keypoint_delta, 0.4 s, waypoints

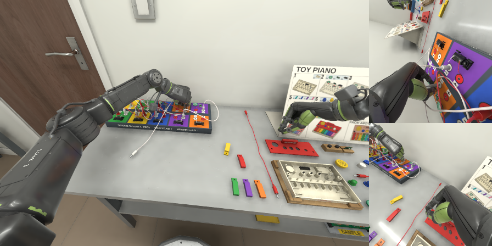R 333 331 335, -36 93 -5, -13 0 99, 0, tips 13 39 123, 19 49 125, 6 43 68, -10 41 61, -21 40 55. L -1 401 583, 13 82 56, -98 0 21, 0, tips 15 -37 124, 16 -58 125, 7 -45 64, -10 -43 57, -21 -41 52. Base. Head 6 42. Camera 465, 0 67 74, 100 0 0

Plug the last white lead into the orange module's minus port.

R500500500501500496500500504t501504499i500502500m500500500r500500500l500500500 L510505498479499500480499507t504475490i505525488m500500499r500501499l500500500 B500500500
